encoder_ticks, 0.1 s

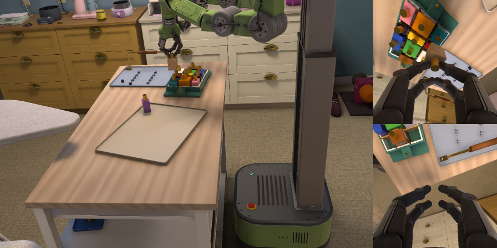R joints 27 -6 84 35 61 -149 54, 483 -402 205, 0 0 -100, 94 -34 -1, 14, tips 18 -15 146, 18 15 147, -18 15 146, -18 -15 146. L joints -34 -2 78 31 45 -115 -80, 499 -121 174, 11 -23 -97, 89 45 0, 11, tips 18 13 145, 18 -13 145, -18 -6 143, -18 5 143. Torso joints 724. Base. Camera 136 1559 768, 17 -85 -49, -99 -14 -9
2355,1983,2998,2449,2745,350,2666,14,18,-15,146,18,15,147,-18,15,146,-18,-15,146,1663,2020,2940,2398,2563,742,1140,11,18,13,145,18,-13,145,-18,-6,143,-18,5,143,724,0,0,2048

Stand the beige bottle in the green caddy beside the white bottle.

2355,1983,2999,2448,2746,350,2666,14,18,-14,146,18,15,147,-18,14,147,-18,-15,146,1594,2113,2888,2353,2541,763,1175,0,18,0,139,18,7,136,-18,7,137,-18,-7,136,724,0,0,2048
